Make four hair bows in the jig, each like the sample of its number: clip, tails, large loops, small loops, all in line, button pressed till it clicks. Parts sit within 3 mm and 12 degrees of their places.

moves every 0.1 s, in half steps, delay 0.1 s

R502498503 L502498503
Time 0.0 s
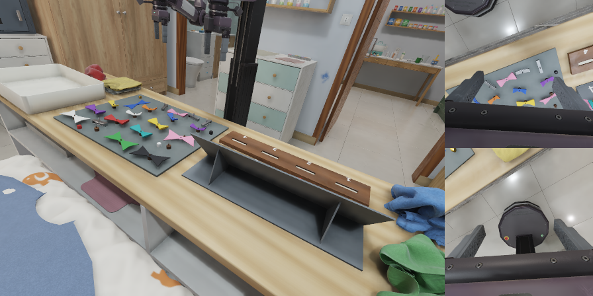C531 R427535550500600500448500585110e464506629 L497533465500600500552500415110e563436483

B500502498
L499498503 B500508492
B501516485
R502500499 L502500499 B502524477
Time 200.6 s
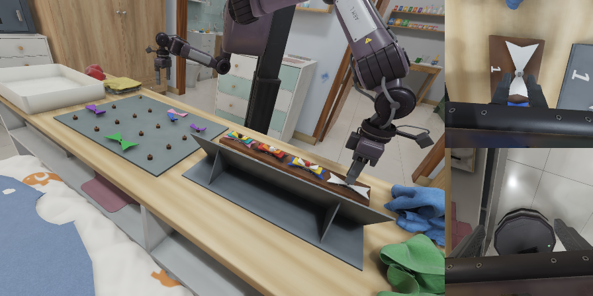C531 R426590560500600500523500597110e507563589 L595582361501600500444500417025e570468425

L417488560500496500500
L408498564500496500500e503456531
L410498564500496500500e485450517
L410500564501496502500e465446505
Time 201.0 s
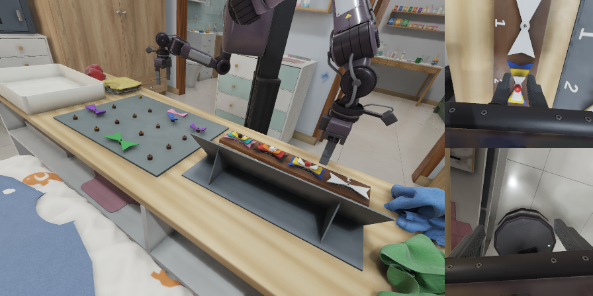C531 R426590560500600500523500597110e507563589 L580576371501600499446500416025e571456433

L409500565501496502500e454448498
L408500564501496502500e446452494
L408500564501496502500e444458490
L408500564501496502500e461472494
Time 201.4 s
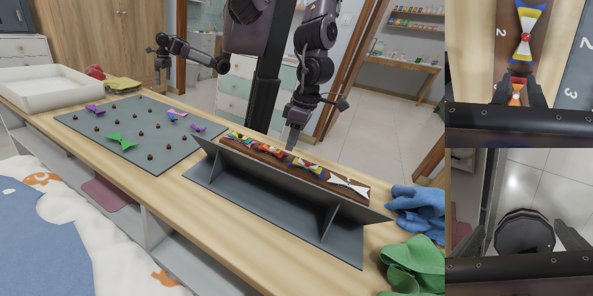C531 R426590560500600500523500597110e507563589 L557576386501600499449500414025e562445433

L408500561501496502500
L409500558500496500500
L406500557498496501500
L404500558
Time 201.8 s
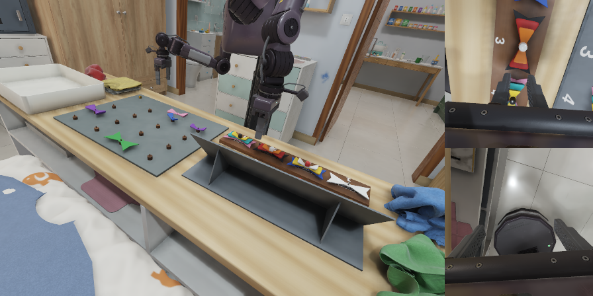C531 R426590560500600500523500597110e507563589 L536576400501600500452500412025e556441432

L406500557501496502500
L405498556
L403498557500496500500
L405500556500496500500
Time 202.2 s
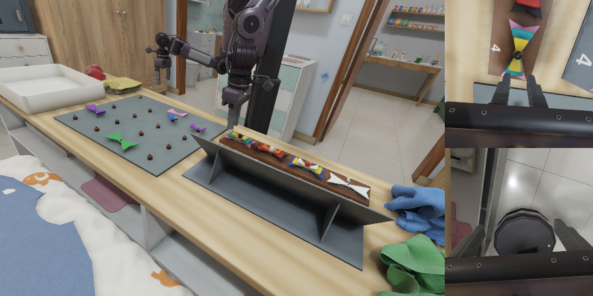C531 R426590560500600500523500597110e507563590 L515576412500600500454500411025e553443428

L405500556500496500500
L405500556500496500500
L407500559501496502500
L413500568501496502500
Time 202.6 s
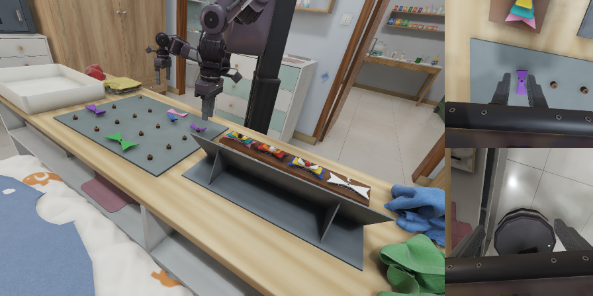C531 R426590560500600500523500597110e507563590 L493576424501600499457500410025e544453417

L419498573500496500500
L427500582500496500500
L434500587500496500500
L451500576
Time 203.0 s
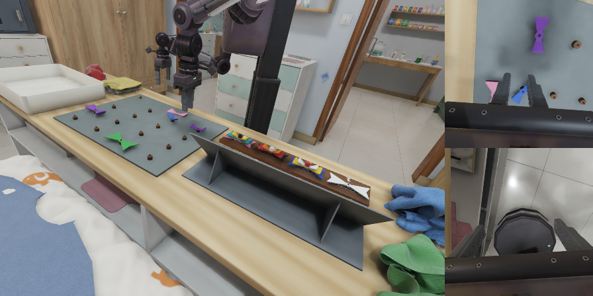C531 R426590560500600500523500597110e507563590 L477576437501600500460500409025e530472406

L468500561
L478502552e447574503
L485502540e459542502
L491500527e468514502
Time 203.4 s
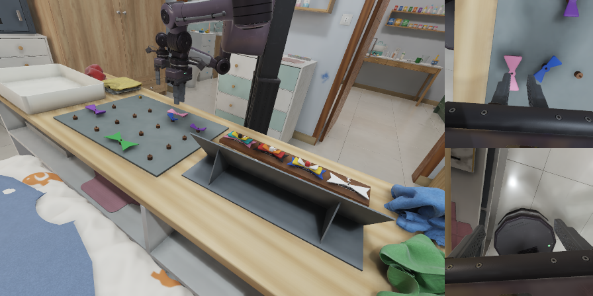C531 R426590560500600500523500597110e507563590 L466577453501600500461500408025e516493404

L495498515e477496501
Le488494500
hold
hold
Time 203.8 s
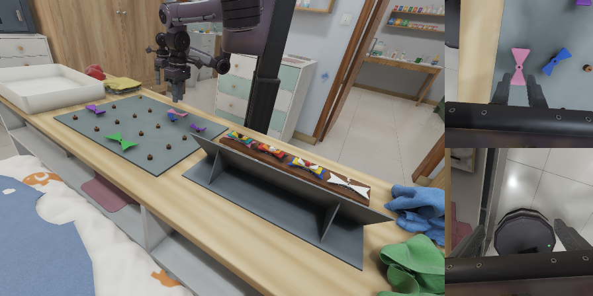C531 R426590560500600500523500597110e507563590 L464577457501600500461500408025e511494404

hold
L501510502
L501524502
L501538502
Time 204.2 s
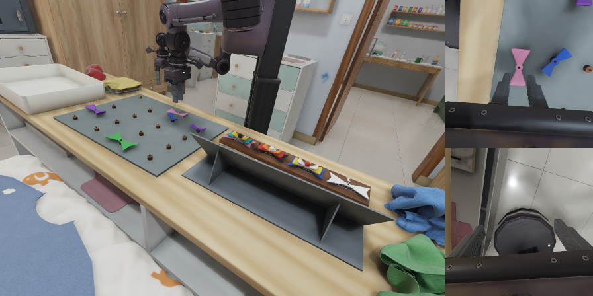C531 R426590560500600500523500597110e507563590 L465578457501600500461500408025e511494404

L503548501
L503544501
L501532502
L501522502
